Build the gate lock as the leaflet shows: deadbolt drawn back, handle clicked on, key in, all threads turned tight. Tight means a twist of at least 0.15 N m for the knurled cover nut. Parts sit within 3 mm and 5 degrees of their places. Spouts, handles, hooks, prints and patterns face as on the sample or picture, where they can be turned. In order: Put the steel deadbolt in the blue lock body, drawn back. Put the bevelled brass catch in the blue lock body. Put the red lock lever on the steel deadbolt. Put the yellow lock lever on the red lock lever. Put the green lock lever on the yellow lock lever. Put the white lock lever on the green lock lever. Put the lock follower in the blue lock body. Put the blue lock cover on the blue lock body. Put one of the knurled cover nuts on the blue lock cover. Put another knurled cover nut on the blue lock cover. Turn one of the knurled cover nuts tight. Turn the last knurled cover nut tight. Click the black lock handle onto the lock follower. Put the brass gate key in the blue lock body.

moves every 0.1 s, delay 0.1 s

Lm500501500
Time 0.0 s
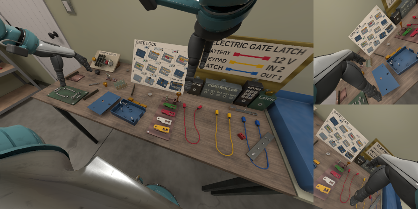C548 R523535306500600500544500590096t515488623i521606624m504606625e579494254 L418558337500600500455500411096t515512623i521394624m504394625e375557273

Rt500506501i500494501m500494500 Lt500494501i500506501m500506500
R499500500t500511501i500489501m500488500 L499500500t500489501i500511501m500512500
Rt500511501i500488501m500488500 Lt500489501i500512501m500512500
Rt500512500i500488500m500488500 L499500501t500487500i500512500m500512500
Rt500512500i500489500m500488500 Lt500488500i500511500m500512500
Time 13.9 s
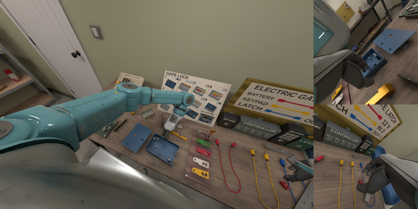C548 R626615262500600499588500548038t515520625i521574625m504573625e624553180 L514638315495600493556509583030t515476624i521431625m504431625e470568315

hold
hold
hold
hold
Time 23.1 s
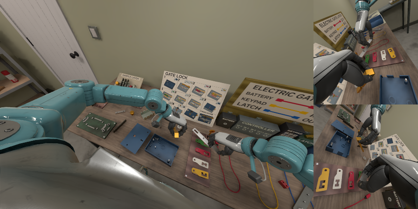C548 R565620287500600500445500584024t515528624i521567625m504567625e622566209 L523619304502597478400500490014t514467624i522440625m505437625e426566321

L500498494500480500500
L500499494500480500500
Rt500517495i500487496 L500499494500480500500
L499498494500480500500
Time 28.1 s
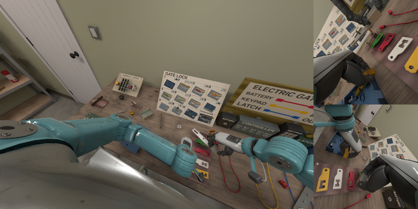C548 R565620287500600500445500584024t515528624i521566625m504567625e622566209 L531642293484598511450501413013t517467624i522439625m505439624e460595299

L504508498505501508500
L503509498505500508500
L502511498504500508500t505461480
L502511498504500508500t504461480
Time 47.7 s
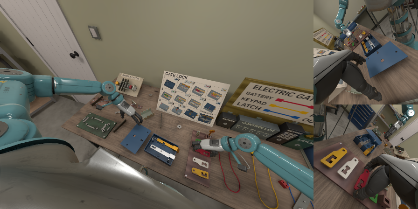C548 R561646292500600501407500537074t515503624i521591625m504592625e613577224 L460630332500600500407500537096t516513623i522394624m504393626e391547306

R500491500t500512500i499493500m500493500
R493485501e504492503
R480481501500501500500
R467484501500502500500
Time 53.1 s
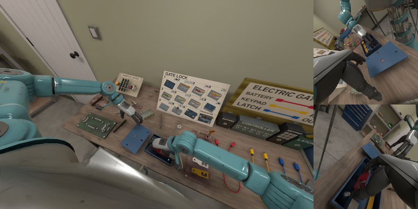C548 R502647293499600501409499542078t515501625i521592626m504595625e584589245 L460631332500600500407500537096t516513623i522394624m504393626e391547306

Rm500507500
Rt500497500
R499495500m500507500
R499488500t501496499
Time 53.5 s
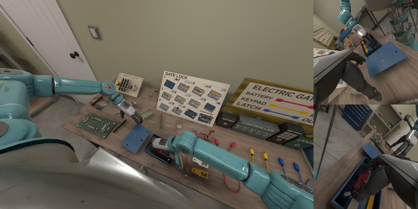C548 R502647293499600501409499543086t515498625i521598626m504599625e584589245 L460631332500600500407500537096t516513623i522394624m504393626e391547306

R503477499t501496499m500503500
R509470496500499500500m500496500
R522476489500498500500t500499500m500494500
R535487481500497500500t500501500
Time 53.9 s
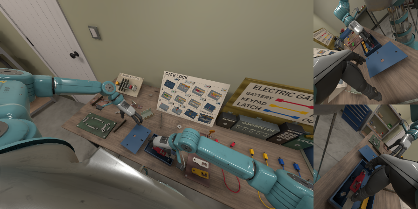C548 R504639293500600501409499542092t515494624i521598626m504604626e587586246 L460631332500600500407500537096t516513623i522394624m504393626e391547306

R545496476499496500500
R548498474499495500500
R548499474499495500500
R547499474499496500500
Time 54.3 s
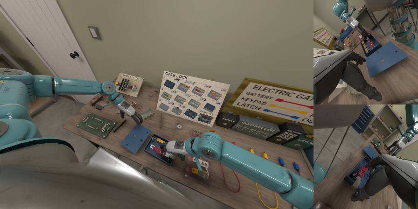C548 R520635284500600501407499537089t515495624i521598626m504599626e602581236 L460631332500600500407500537096t516513623i522394624m504393626e391547306

R547500475499496499500
R547500475499496499500
R543505477499496500500
R537510480499497500500
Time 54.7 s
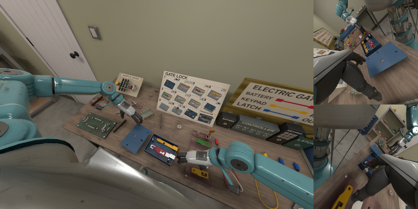C548 R540635273500600501405500532089t515495624i521598626m504599626e616574221 L460631332500600500407500537096t516513623i522394624m504393626e391547306

R524514487499498500500e508492483
R511515494e502498494
R503511499
hold
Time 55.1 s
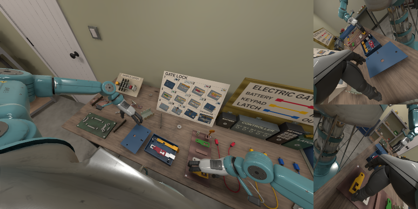C548 R551640267500600500404500528089t515495624i521598626m504599626e620570212 L460631332500600500407500537096t516513623i522394624m504393626e391547306

hold
hold
hold
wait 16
R500506501501499500500
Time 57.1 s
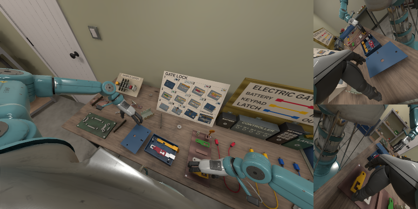C548 R551641267500600500404500528089t515495624i521598626m504599626e619571212 L460631332500600500407500537096t516513623i522394624m504393626e391547306

R499512501
R499514500
R499512500
R500507500
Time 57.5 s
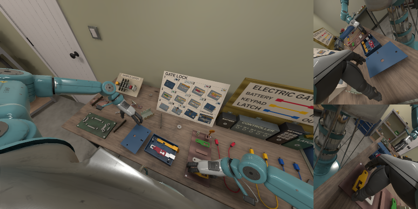C548 R550645268500600501404500528089t515495624i521598626m504599626e618573213 L460631332500600500407500537096t516513623i522394624m504393626e391547306

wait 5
Rt500504500i500498500m500497500
Rt500505500i500496500m500496500
Rt500505500m500496500
Rt500505500i500497500m500495500
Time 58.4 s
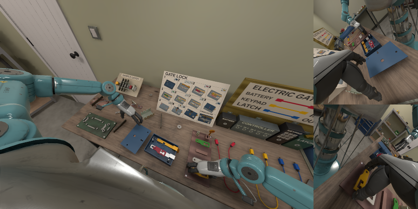C548 R550646268500600501404500528082t515499624i521595626m504596625e618573213 L460631332500600500407500537096t516513623i522394624m504393626e391547306

Rt500505500i500497500m500495500
Rt500505500i500497500m500495500
Rt499500500i500497500m500500499
Ri500496500m500501500
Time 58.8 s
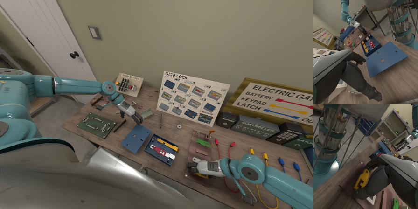C548 R551646268500600501404500528075t516502624i521592626m504593626e618573213 L460631332500600500407500537096t516513623i522394624m504393626e391547306

Rt500503500i500501500m500499500
Rt501509500i500498500m500497500
Rt501513500i500496500m500495500
Rt500513500i500494500
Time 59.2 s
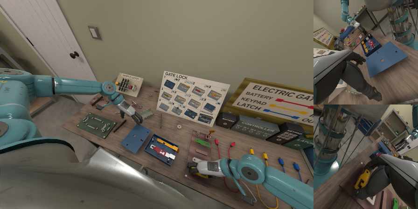C548 R551647268500600501404500528073t516504624i521591626m504593625e618573213 L460631332500600500407500537096t516513623i522394624m504393626e391547306

R500499500t499513500i499493500m500492500
R500493500
R500484501m501491499
R499473501i500498500m501490499
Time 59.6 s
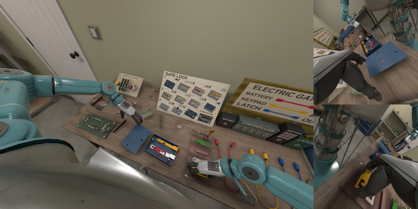C548 R550645268500600501404500528068t515506624i521585626m503594625e618573213 L460631332500600500407500537096t516513623i522394624m504393626e391547306

R494468503500501500500
R479475512500503500500
R463488520500504500500
R454497525500505500500
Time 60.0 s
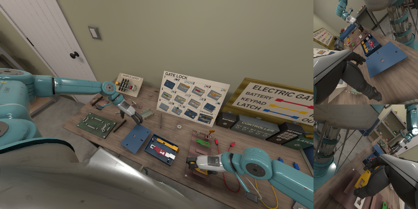C548 R545634271500600501405500530068t515506624i522585626m503594625e619570215 L460631332500600500407500537096t516513623i522394624m504393626e391547306

R452501526500506500500
R451503526500507500500
R451503526500507500500e465518538
R451503526500506500500
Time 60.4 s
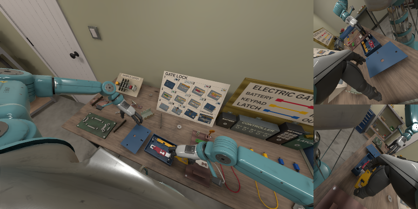C548 R522635283500600500408500540068t515506624i522585626m503594625e604581235 L460631332500600500407500537096t516513623i522394624m504393626e391547306

R452504526500506500500
R456507524501506500500
R463510520501505500500
R478513512
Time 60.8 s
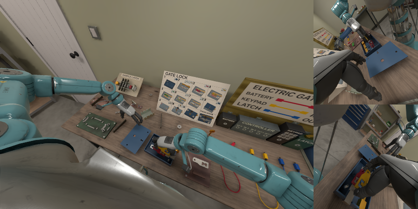C548 R506637292500600500411500546068t515506624i522585626m503594625e591585244 L460630332500600500407500537096t516513623i522394624m504393626e391547305

R491514504
R499510501
hold
hold
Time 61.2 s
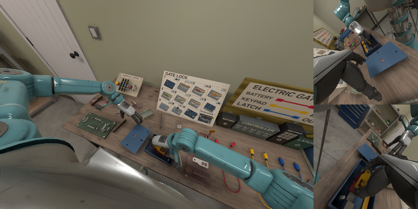C548 R502641294500600500412500547068t515506624i522585626m503594625e584588246 L460630332500600500407500537096t516513623i522394624m504393626e391547306

hold
Rt498512500i499500500m502490500
hold
hold
hold
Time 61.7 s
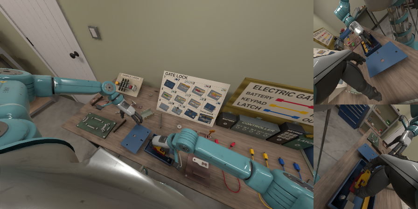C548 R502641294500600500412500547068t514506625i521585626m504594625e584588246 L460630332500600500407500537096t516513623i522394624m504393626e391547306

hold
hold
R501502498500497501500
R501505497500494502500
R501507498500494502500
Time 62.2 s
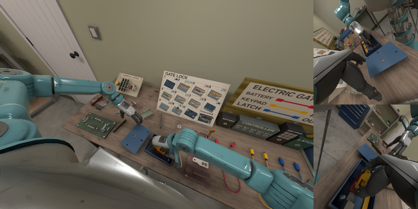C548 R502641293500600500411500546068t514507625i521585626m504594625e585588246 L460630332500600500407500537096t516513623i522394624m504393626e391547305

R501508499
R500509500t501511499
R500510500
R500507500
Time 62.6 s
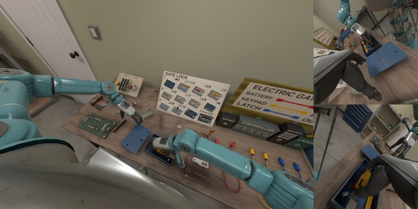C548 R502645293498600500409498541068t514507625i521585626m504594625e585588245 L460630332500600500407500537096t516513623i522394624m504393626e391547305

hold
hold
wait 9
Rt500507500m501493500
Rt500501500m500499500
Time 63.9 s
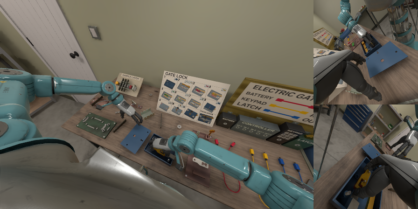C548 R502647293498600500409498541068t515507624i521585626m504594625e585589245 L460630332500600500407500537096t516513623i522394624m504393626e391547305

Rt500499500i500501500m500501500
Rt500499500i500502500m500502500
Rt500498500i500503500m500502500
Rt500497500i500504500m500502500
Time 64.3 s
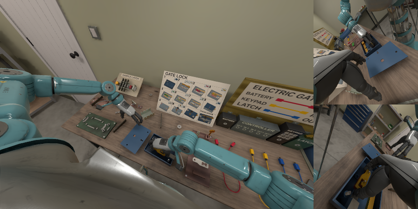C548 R502647293498600500409498541071t515505624i521586626m504596626e585589245 L460630332500600500407500537096t516513623i522394624m504393626e391547306

Rt500491500i500510500m500507500
Rt500490500i500510500m500507500
Rt500493500i500508500m500504500
Rm500500499
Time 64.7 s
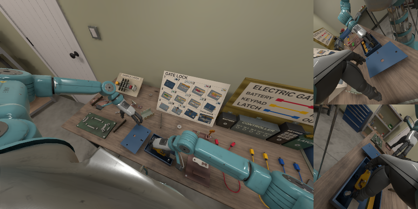C548 R502647293498600500409498541088t515497624i521597626m504603626e585589245 L460630332500600500407500537096t516513623i522394624m504393626e391547305

R500497500t500498500m500497500
R500490500t500498500m500496500
R502481500
R506471501t500498500
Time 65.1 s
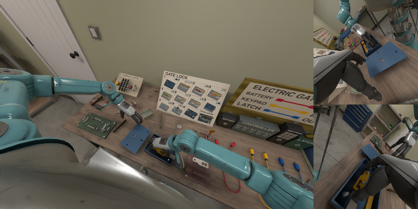C548 R502644293498600500409498541089t515495624i521599626m504600625e585588245 L460630332500600500407500537096t516513623i522394624m504393626e391547305

R516470503
R533481506t500501500
R549495508500499500500t500501500
R557503509
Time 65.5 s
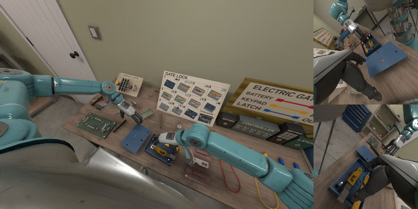C548 R512635295498600500409498541089t515495625i521599626m504599625e592583245 L460630332500600500407500537096t516513623i522394624m504393626e391547305

R558504510500499499500
R557505510500498499500
R557505510
R557505511500499499500
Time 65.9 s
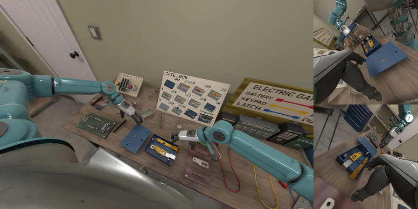C548 R536636299499600501408499539089t515495624i521599626m504599625e604578238 L460630332500600500407500537096t516513623i522394624m504393626e391547305

R556505510e514489490
R553505509500499499500
R545506508
R531508505
